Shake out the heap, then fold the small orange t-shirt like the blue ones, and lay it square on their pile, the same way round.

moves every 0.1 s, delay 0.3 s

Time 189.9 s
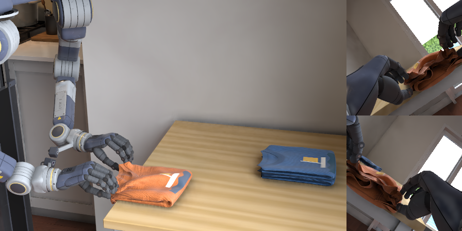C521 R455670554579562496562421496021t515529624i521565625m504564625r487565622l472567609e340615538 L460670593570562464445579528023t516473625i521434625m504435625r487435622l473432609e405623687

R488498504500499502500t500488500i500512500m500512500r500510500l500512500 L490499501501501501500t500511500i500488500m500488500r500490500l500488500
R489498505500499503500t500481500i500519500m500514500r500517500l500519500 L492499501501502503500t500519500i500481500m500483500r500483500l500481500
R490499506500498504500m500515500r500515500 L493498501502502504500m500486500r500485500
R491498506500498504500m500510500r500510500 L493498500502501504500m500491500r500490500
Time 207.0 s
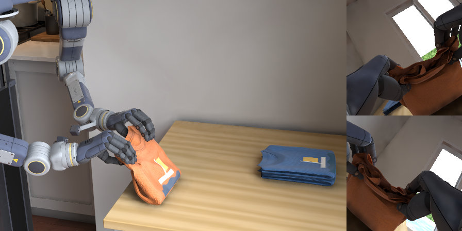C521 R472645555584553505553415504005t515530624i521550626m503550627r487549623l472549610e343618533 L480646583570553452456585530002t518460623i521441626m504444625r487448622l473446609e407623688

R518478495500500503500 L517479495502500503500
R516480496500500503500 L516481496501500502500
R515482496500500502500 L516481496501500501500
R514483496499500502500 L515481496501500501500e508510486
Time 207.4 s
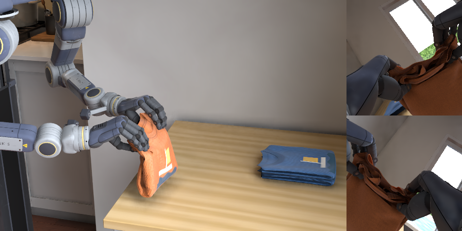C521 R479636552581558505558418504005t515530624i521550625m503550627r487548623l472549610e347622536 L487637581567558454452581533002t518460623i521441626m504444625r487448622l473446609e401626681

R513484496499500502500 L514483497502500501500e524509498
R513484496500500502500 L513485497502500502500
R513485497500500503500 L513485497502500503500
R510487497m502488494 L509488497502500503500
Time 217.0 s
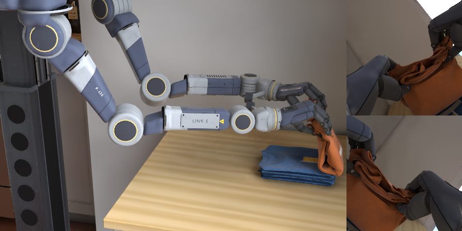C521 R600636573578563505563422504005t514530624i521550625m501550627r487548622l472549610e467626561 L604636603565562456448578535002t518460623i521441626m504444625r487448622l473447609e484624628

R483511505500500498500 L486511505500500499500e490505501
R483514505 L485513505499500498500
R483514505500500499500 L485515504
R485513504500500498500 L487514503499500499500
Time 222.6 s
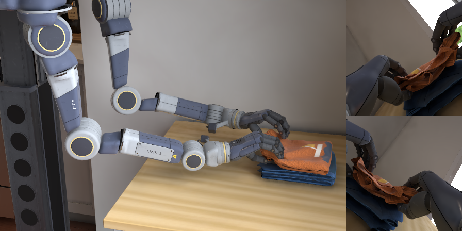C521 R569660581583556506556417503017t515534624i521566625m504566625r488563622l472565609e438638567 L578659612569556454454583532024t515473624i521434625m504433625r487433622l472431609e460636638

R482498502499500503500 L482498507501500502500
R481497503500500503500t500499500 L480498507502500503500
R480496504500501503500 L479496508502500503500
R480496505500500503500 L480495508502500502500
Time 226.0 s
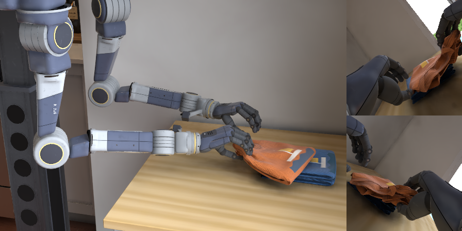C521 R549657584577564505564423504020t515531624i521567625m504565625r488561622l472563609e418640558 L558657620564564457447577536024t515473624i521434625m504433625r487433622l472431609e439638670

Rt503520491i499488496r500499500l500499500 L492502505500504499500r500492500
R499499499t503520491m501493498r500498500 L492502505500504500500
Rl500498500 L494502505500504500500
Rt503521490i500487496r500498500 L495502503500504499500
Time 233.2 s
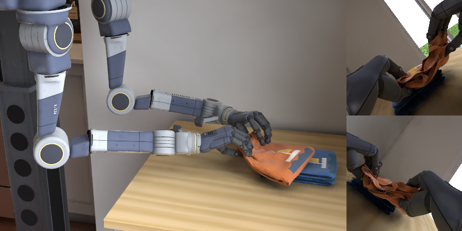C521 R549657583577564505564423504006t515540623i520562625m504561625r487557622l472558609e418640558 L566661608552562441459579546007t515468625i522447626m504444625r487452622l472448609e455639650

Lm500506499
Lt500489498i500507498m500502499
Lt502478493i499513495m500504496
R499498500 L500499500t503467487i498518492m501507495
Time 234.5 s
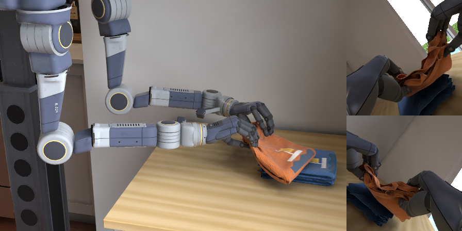C521 R553648582577563508563423506006t515540623i520562625m504561625r487557622l472558609e420639567 L568652608555562445456578544003t515466625i521447626m504448626r487453622l473451609e454639650

R513479495500497500500e523490526 L509478498501496500500
R516478495500497500500 L512477497501496500500i497521491
R519478495500496500500 L514476497500496500500m501511495
R521478494500496500500 L517477498500495501500
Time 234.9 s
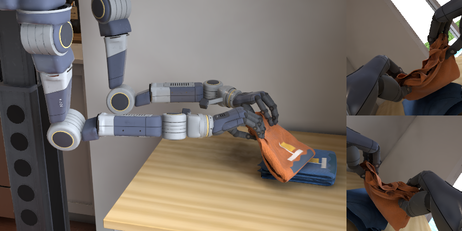C521 R557641581576564510564423508006t515540623i520562625m504561625r487557622l472558609e426636582 L571643607557563447454578543003t515466625i522447626m503448626r487453622l473451609e456639649

R522479494500496499500 L519478498501495501500t504466485e518493481
R523482495500496499500 L519480497501495500500i496521491m503511495
R524486495500497500500 L518485497500496500500
R524489495500497500500e533484501 L519489498500496500500
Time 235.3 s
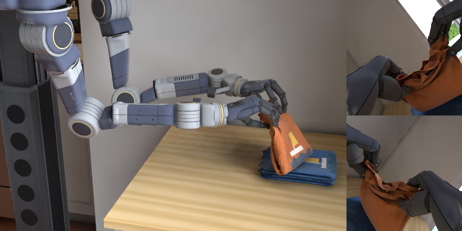C521 R566632579575565514564424511006t515540623i520562625m504561625r487557622l472558609e439631590 L578633606560564451451577540003t515466625i523448626m502449626r487453622l473451609e461637644

R524493495500496500500e532485497 L520492497500496500500
R526496494500496500500e531485493 L520494496500497500500t503465485m500512494
R528497494500497499500e531484490 L521496497500497499500
R528496495500497499500e530483488 L522497497500497499500
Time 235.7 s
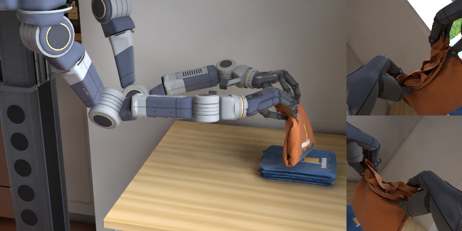C521 R577626577574564518563423515006t516540623i520562625m504561625r487557622l472558609e454625591 L587627605562564456448577537003t516467625i522449626m505449627r487453622l473451609e469634637

R526497495500497500500e529483486 L521497497500497500500
R524497496500497500500e526483485 L519497497500497500500
R520497497500497500500e522485485 L516497497500497500500
R513498497500498500500e517488488 L511498499
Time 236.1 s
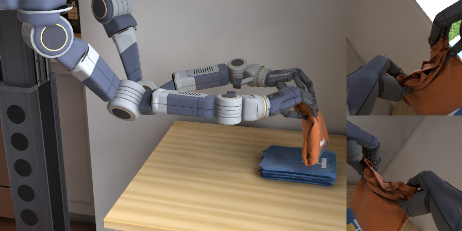C521 R590625574573564522561423519006t516541623i520562625m504561625r487557622l472558609e467618587 L597625604564564458446577535003t515467625i522449626m506449627r487453622l473451609e477630633

R505498498m500492497 L504498499501499499500
hold
hold
hold
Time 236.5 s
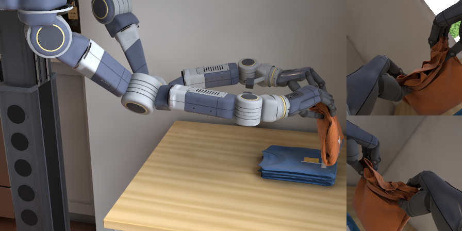C521 R599624573572564525561424521006t516541623i520562625m504561625r487557622l472558609e477611582 L605624603566564461445577533003t515467625i522449626m506449627r487453622l473451609e483626630

hold
R499500500m501492497
R499500500500499500500
R502501499 L498501500500498500500
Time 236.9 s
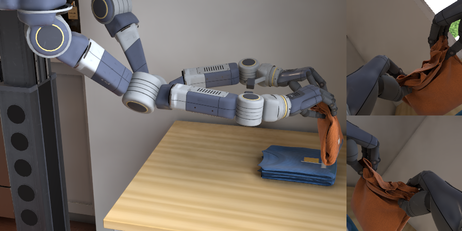C521 R600624573572564525561423521006t516541623i520562625m503560625r487557622l472558609e477611582 L605624603566564462445577533003t515467625i522449626m506449627r487453622l473451609e483626630

R505503499 L497502500500496500500
R507505498 L497504500500496500500
R507506498 L498505500500496500500
R505506498 L498506500500496500500
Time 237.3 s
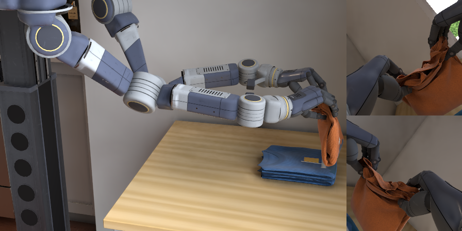C521 R601625573572564526560423522006t516540623i520562625m504560625r487557622l472558609e478611581 L605625603567564463444577532003t515467625i522449626m506449627r487453622l473451609e482626630

R503506499 L498506500500497500500
R501507499 L498506500
R499507500 L498505500
R499507500 L499505500
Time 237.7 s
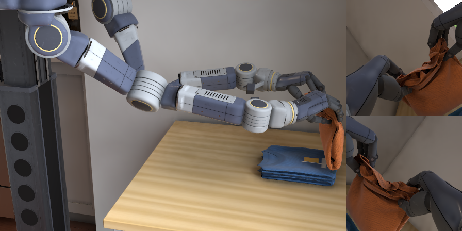C521 R604628572572564526560423522006t516541623i520562625m504560625r487557622l472558609e481609578 L605628603569564467442577528003t515467625i522449626m506449627r487453622l473451609e480627629

R499507500 L499506501
R498506500 L499506501
R497506500500501500500 L498506500
R496506501500501499500 L497505500
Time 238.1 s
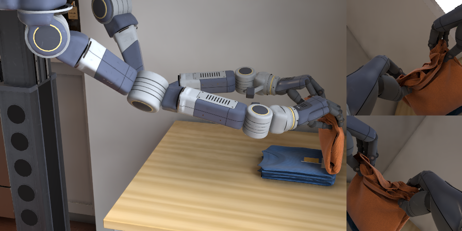C521 R604632572572564526560423522006t516541623i520562625m504560625r487557622l472558609e481608576 L605630603569564467442577528003t515467625i522449626m506449627r487453622l473451609e479628630

R493505502500501499500 L495504501499501499500
R489504503500502499500 L493504502499502499500
R485503504501502499500 L491505503500502499500
R483504504501502499500 L489505504499502499500
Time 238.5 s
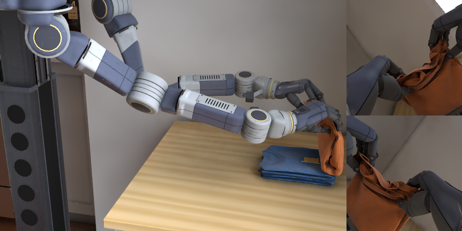C521 R604635572573564525560423521006t516541623i520562625m504560625r487557622l472558609e481609576 L605633603569564467442577528003t515467625i522449626m506449627r487453622l473451609e478628632

R482504505 L488505503499502499500
R483505505500502499500 L489506503500502498500
R484506504 L489507503
R484508504500501499500 L489508503499501499500
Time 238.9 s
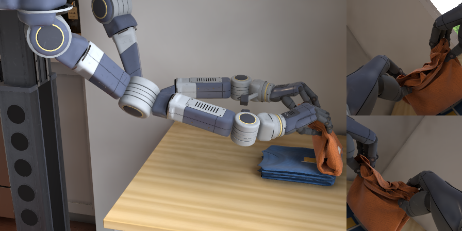C521 R598637574574562524560422519006t516541623i520562625m504560625r487557622l472558609e475614581 L601636604569563465444578528003t515467625i522449626m506449627r487453622l473451609e476631634

R484510504501501498500 L488510503499502499500
R484512504 L487512503
R483514504500501499500 L487513504500501499500
R484514504500502499500i500484494e488506507 L488513504499501499500
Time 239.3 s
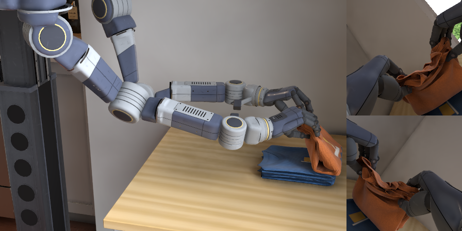C521 R591640576576561522559421517006t516541623i520562625m504560625r487557622l472558609e468619585 L596640606570561462446579529003t515467625i522449626m506449627r487453622l473451609e472633637

R486513504 L488512503499501499500
R488511504501501499500 L490511502
R490509503 L492508501500501499500
L495504501
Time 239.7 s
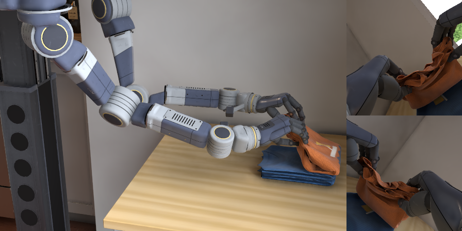C521 R585646577577560521558420516006t516541623i520562625m504560625r487557622l472558609e461623587 L592645607570560461448580529003t515467625i522449626m506449627r487453622l473451609e467635640

R498500500
hold
hold
hold
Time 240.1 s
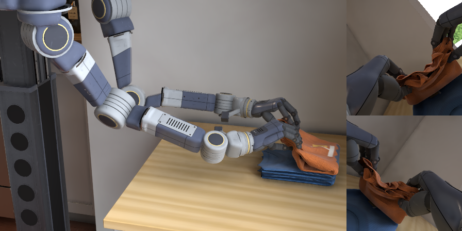C521 R581650579578559521557419515006t516541623i520562625m504560625r487557622l472558609e457625588 L589649608570559460449581530003t515467625i522449626m506449627r487453622l473451609e464636641

hold
L499499499
R499498500 L499498499
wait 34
R495503501500501499500 L496504501499501499500
R491508502500502498500 L494508502
R490511502500503499500 L492510502500501499500
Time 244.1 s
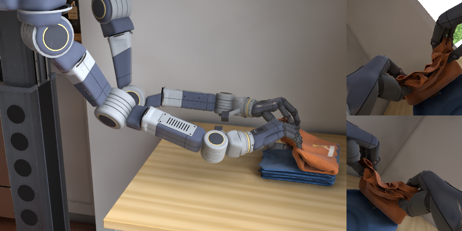C521 R581649579578559521557419515006t516541623i520562625m504560625r487557622l472558609e457625588 L589648608570559460449581530003t515467625i522449626m506449627r487453622l473451609e464636641

R491513501500503499500 L492511503500501499500
R492512501 L494512502
R493511501500501500500 L496511501500501500500
R495511501500502500500 L496510502
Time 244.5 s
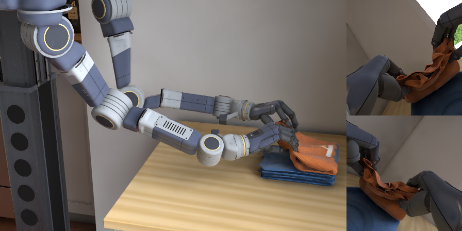C521 R578653579579558519556418513006t516541623i520562625m504560625r487557622l472558609e455626589 L587652608570558458450582530003t515467625i522449626m506449627r487453622l473451609e463637642

R495512501500502500500 L496510503500501500500
R495510501500502500500 L497510502500502500500
R496509500 L498509501
R497509501500501500500 L498507501500501500500
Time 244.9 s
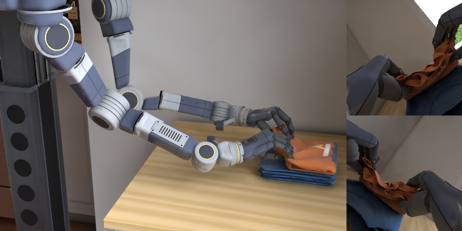C521 R576658580580557516556418512006t516541623i520562625m504561625r487557622l472558609e453626590 L585657609570558457451582530003t515467625i522449626m506449627r487453622l473451609e462637643

R497507500501502501500 L498506501500501500500
R498503499
L499503501
hold
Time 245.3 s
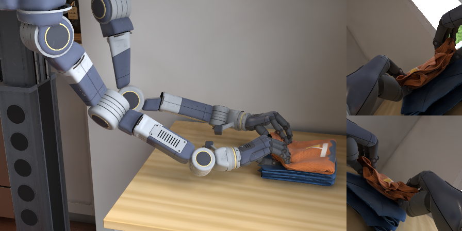C521 R575663580581557515556418511006t516540623i520562625m504561625r487557622l472558609e453626590 L584661610569557455452582531003t515467625i522448626m506449627r487453622l473451609e463637642

hold
R499501500
hold
hold
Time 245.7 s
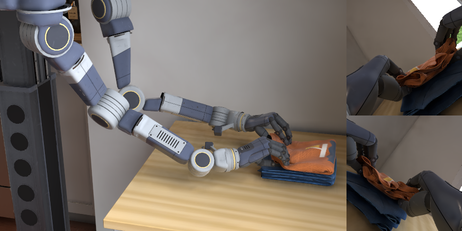C521 R574663580581557514556418509006t516540623i520562625m504561625r487557622l472558609e453626591 L584661610569557455452582531003t516466625i522448626m506449627r487453622l473451609e464637642

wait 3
L499501500
hold
hold
R501494500500500500500 L500498499t503467486i497520491m499511494
R502488501t502515494i500489497m500494498r501500500l500501500 L500494498t502477492i498511495m499505496r500495500l499496500
R501490501t500500499i500496499m500498499r501503500l500504500 Lt500492497i499497500m499494499r500487501l499491500
R499495501t499490502i500501500m500503500r500506500l500507500 L499497499t500495499i500495500m501496498r501494499l500492500
R499497500t499489502i500502500r500507499l500507500 L500497499t500506499i499490498m500489498r501492499l500488500
